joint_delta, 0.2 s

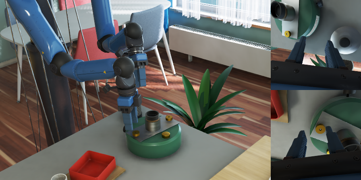R joints -9 30 76 0 -102 -18, 616 -136 132, 6 0 -100, -45 89 -3, 46. L joints -17 -1 122 10 -95 96, 475 55 176, 38 -30 -88, -88 18 -44, 46. Torso joints 757. Base. Camera 1571 -999 912, -65 61 -45, 71 70 -7

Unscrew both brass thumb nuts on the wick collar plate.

R491536426508505493500 L493557453475460260500 B500500500
